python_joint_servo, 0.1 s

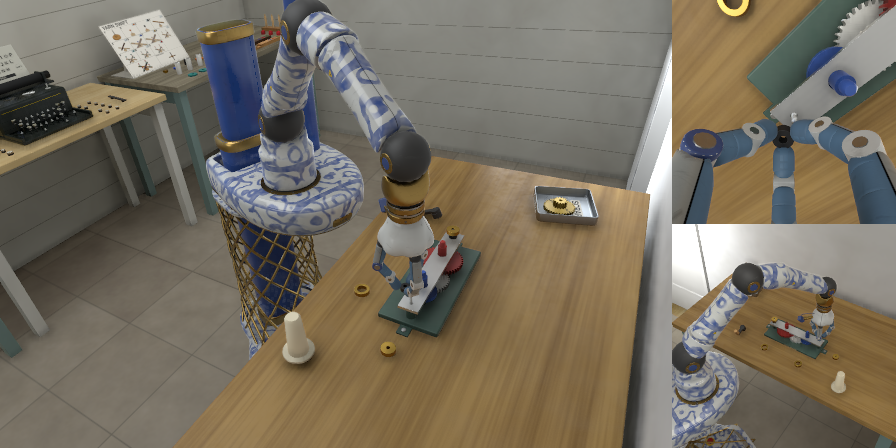R joints 11 37 2 84 -1 59 -48, 578 -86 936, 0 0 -100, 77 63 0, 14, tips 0 -15 146, 12 7 146, -13 7 146. Torso joints 517. Base. Camera 1027 -524 1504, -68 46 -57, 60 79 -8
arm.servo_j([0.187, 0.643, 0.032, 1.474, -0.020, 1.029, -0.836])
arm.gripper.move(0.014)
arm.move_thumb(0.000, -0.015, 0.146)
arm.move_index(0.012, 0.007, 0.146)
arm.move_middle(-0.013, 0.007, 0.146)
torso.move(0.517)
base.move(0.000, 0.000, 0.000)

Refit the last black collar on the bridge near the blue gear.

arm.servo_j([0.200, 0.657, 0.078, 1.463, -0.054, 1.029, -0.995])
arm.gripper.move(0.000)
arm.move_thumb(0.000, -0.012, 0.144)
arm.move_index(0.009, 0.005, 0.144)
arm.move_middle(-0.009, 0.005, 0.144)
